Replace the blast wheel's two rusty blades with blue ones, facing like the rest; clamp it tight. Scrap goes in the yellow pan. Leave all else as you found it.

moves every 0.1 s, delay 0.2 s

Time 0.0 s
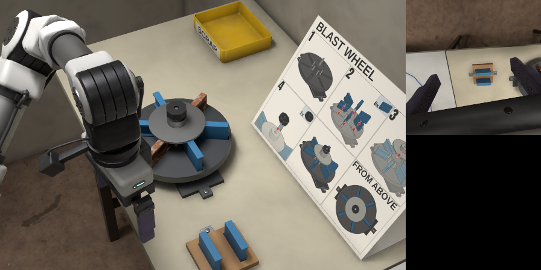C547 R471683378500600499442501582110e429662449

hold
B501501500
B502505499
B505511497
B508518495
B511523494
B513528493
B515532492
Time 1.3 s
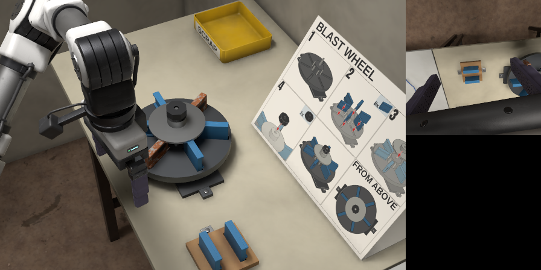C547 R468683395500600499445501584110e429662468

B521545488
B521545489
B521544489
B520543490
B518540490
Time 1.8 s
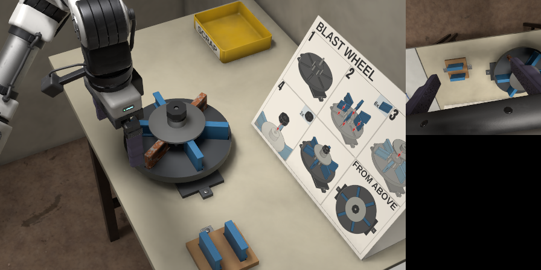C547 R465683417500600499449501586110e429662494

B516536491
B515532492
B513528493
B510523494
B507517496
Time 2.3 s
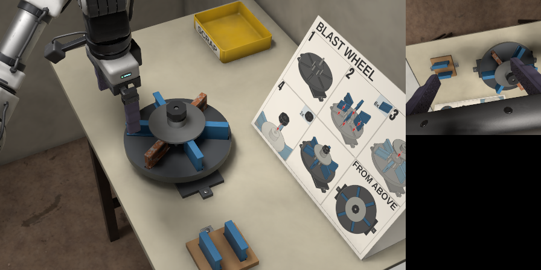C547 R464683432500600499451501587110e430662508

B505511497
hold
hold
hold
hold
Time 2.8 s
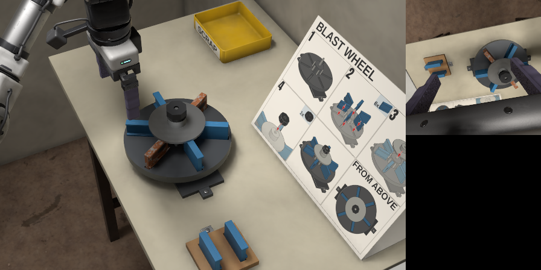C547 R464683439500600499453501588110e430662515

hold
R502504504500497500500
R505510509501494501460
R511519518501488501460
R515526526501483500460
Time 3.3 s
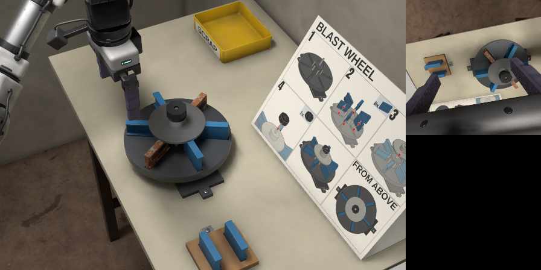C547 R464683439500600499452501588110e430662515

R519532532500479499500
R520535534500477499500
R521536534500476500465
R521536534500476500500
R520536535500476500500e483510513
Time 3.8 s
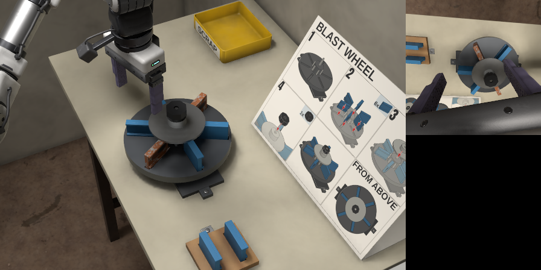C547 R472698454500600500425500566076e423669525

R520536535500476500500
R519533533501478499500
R518530529501480499500
R513523521500485499500
R509515514500490500500
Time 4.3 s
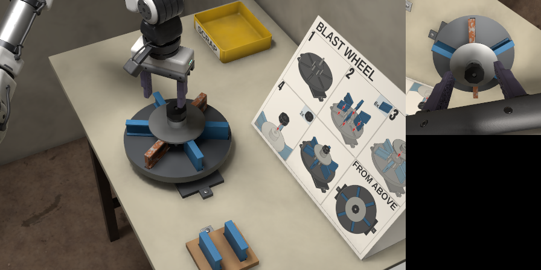C547 R483716471500600500405500532063e416675530

R504506507
hold
hold
hold
hold
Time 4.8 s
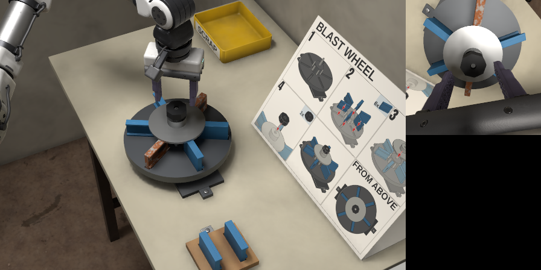C547 R486721476500600500402500520063e416676531

R500503500500495499500
R500507500500490499500
R500513500500485500500
R501517501500484500500e502508503
R501519501500486500500e505518506
R500519500500491500500e504519507
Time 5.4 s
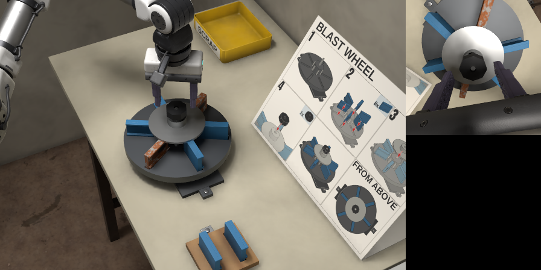C547 R486726476500600500400500502063e415676531

R500514500500495500500
R500509500
hold
hold
R500500500
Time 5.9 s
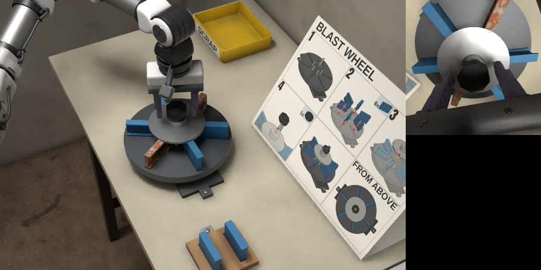C547 R486732476500600500400500493063e416682533

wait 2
R500500500500500500469
R500500500500497500500
R500500500500477500500
R500500500500456500500e498496499
R500499500500443499500e497495499
R500499500500440499500e500503501
R500499500500439499500e499497499
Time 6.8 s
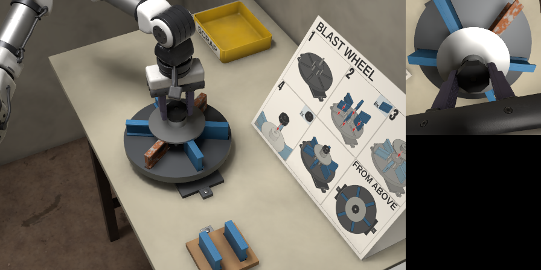C547 R486732476500600500406500465044e416680533

R500499500501439499500e500502501
R500499500501440499500e499496499
R500499500501440499500e501502500
R500499500501440500500e499495498
R500499500501439500500e501501500
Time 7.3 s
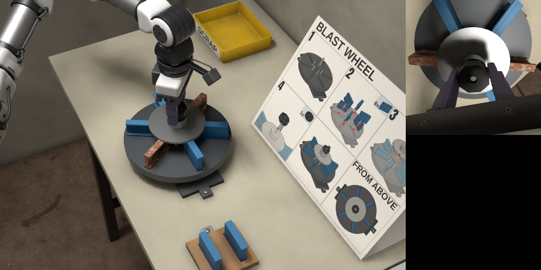C547 R486732476500600499483499401044e416680533

R500499500501439500500e500495498
R500499500501440500500e502501500
R500499500501440500500e500495498
R500499500501440500500e502500499
R500499500501439500500e500494497
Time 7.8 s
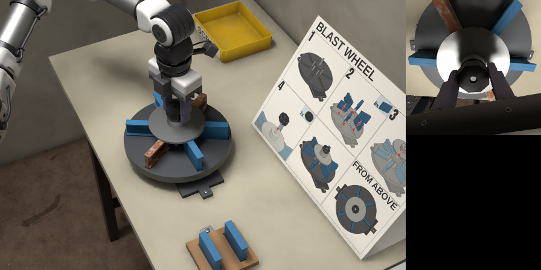C547 R486732476500600499577499436044e415680533

R500499500501441501500e499490496
R500499499501449501500e501495498
R500499499501460501500e502499499
R500499499501476501500
hold
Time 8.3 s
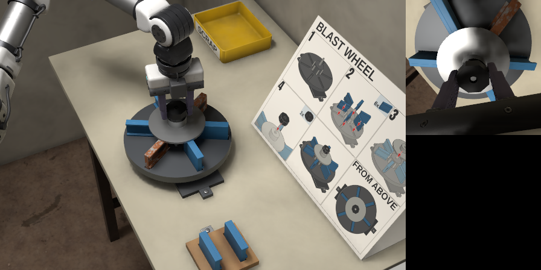C547 R486732476501600499595499530044e414678532

hold
R500499500500500500500
hold
hold
R500499499500501500511
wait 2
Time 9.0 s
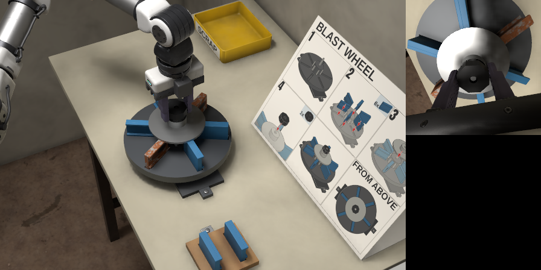C547 R486732476500600500587500550044e415678532

R500499499500500500500
hold
hold
R500501501500512500500
R500500501500535500500
R500500500500553500500
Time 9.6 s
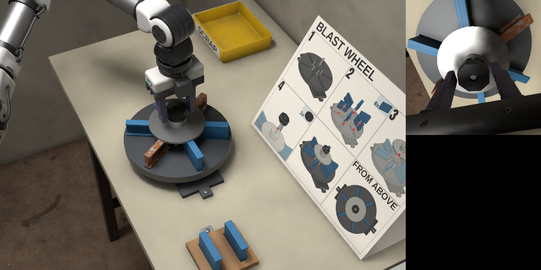C547 R486732476500600500587500549055e415678532

R500500500500559501500e510525506
R500500500500560501500
R500500500500560500500e506516503
R500500500500560500500e501504501
R500500500500560500500
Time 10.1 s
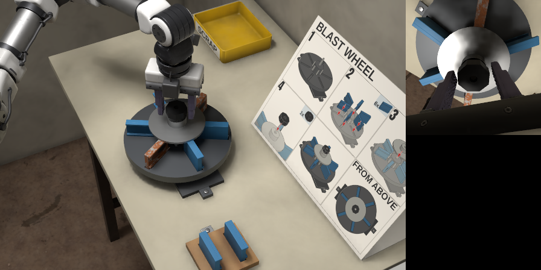C547 R486732476500600500595500470055e418687534

R500500500500560500500e500498499
R500501500500561500500
R500500501500561500500e498496499
R500500500500560501500e501501500
R500500500500560501500e498494499
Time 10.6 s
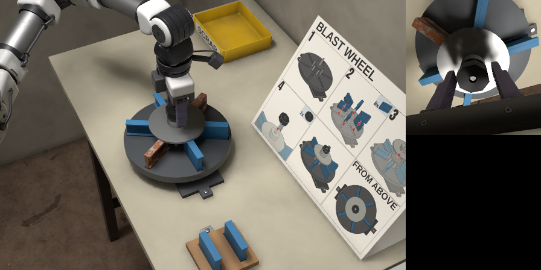C547 R486732476501600500522500403055e419689535

R500500500500560500500e500500500
R500500501500560500500e499500500
R500500500500560500500e500500500
R500500500500560501500e502503500
R500500500500560501500e500498500
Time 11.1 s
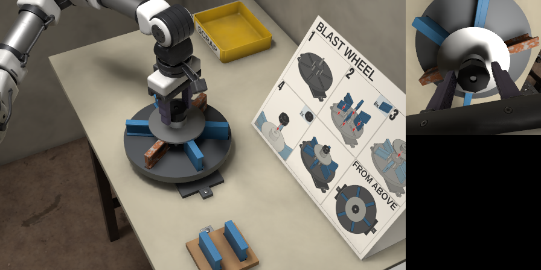C547 R486732476501600500420500440055e419689535

R500500500500561501500
R500500500500561500500e499498500
R500500499499560500500e500501500
R500500500500560501500e497493499
R500500500500560501500e500500500
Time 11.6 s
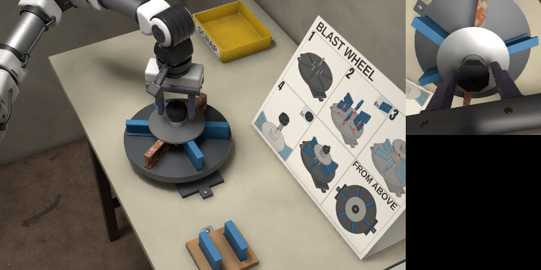C547 R486732476500600500404500529055e419690535

R500500501500560500500e500501500
R500500500499560500500e500501500
R500500500500561500500
R500500500500550500480
R500500500500532500500
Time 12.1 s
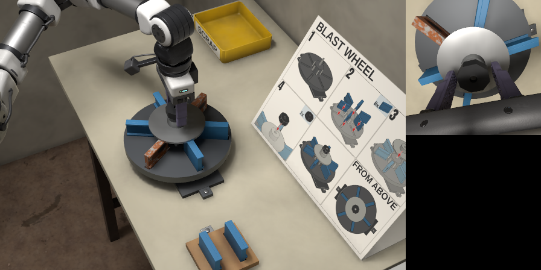C547 R486732476500600500476501597055e419689535

R500500500500514500500
R500500499501505500500
hold
hold
R500500500500500500490
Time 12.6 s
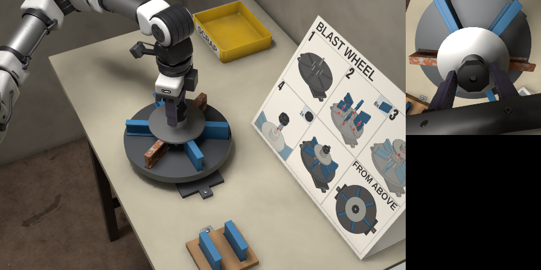C547 R486732476501600500527500596046e420693535

R500500500500500500490
R500500500500487500500
R500500500500465500500
R500500500500447500500e492478497
R500500500500441500500
R500500500500440500500
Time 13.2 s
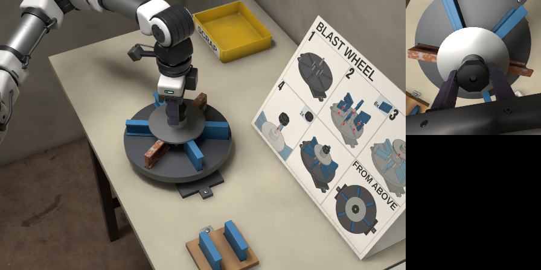C547 R486732476500600500497500600045e419689535

R500500500500440500500
R500500500500439499500e496488497
R500500500500439499500e498494498
R500500500500440500500e500501500
R500500500501440500500e499497499
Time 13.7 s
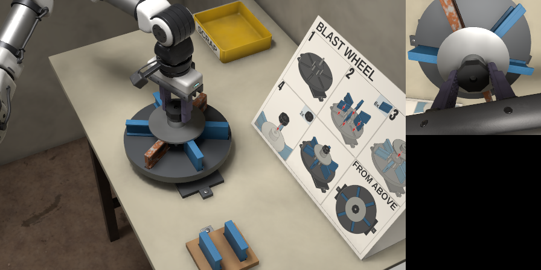C547 R486732476500600500418500557045e416681533

R500500500501440499500e501501500
R500500500501439499500e500497499
R500500500500439499500e501502500
R500500500501440499500e499497499
R500500500501440499500e501501500
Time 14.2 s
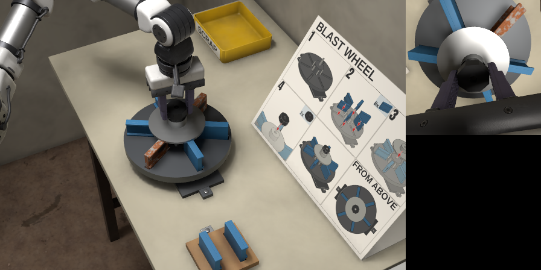C547 R486732476500600500409500458045e416680533

R500500500501440499500e499497499
R500500500501439499500e500501500
R500500500501439499500e498496499
R500500500501440500500e501500500
R500500500501440500500e500496499
